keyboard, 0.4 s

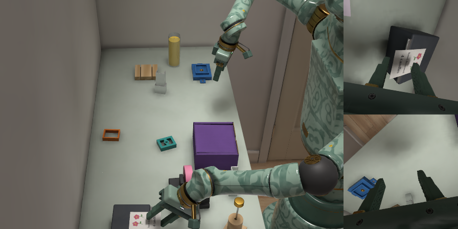R 182 1007 1411, -16 98 5, -36 -1 -93, 62. L -38 1084 798, -65 76 0, -76 -65 0, 42. Base. Camera 1170, 0 65 76, 100 0 0

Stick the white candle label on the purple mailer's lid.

L> a1 x22
